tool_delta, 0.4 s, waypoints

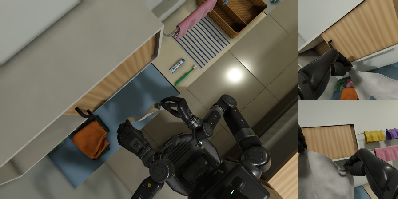R 62 867 83, -92 26 28, 2 -69 72, 0, tips 13 47 123, 22 51 126, 1 50 126, -13 47 122, -28 49 109. L -81 768 -2, -32 84 44, 69 53 -49, 0, tips 13 -48 123, 21 -53 126, 2 -46 125, -13 -47 121, -27 -49 109. Base. Camera 1179, 0 99 12, 100 0 0

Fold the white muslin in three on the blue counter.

R493506497525499493500t505528486i496481491m503490494l500500500 L489518517494506510501t506473486i498521490m502508495r500500500l500500500 B500500500
